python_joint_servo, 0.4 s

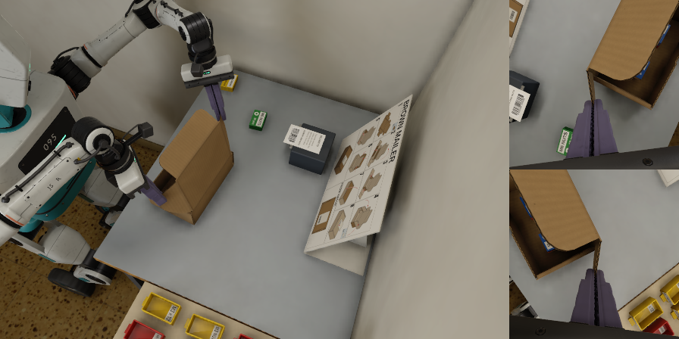R joints 129 21 -96 90 111 -88 21, 482 -47 176, 31 7 -95, 70 -69 17, 2. L joints 124 48 -96 85 109 -93 -25, 529 251 176, 27 -16 -95, -88 -44 -17, 2. Torso joints 208. Base. Camera 819 -383 1010, -15 50 -85, 95 32 3
right.servo_j([2.246, 0.373, -1.673, 1.565, 1.933, -1.535, 0.375])
right.gripper.move(0.002)
left.servo_j([2.166, 0.833, -1.667, 1.483, 1.900, -1.630, -0.436])
left.gripper.move(0.002)
torso.move(0.208)
base.move(0.000, 0.000, 0.000)

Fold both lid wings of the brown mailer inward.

right.servo_j([2.347, 0.262, -1.759, 1.625, 1.945, -1.478, 1.092])
right.gripper.move(0.000)
left.servo_j([2.251, 0.876, -1.729, 1.728, 1.854, -1.548, 0.325])
left.gripper.move(0.000)
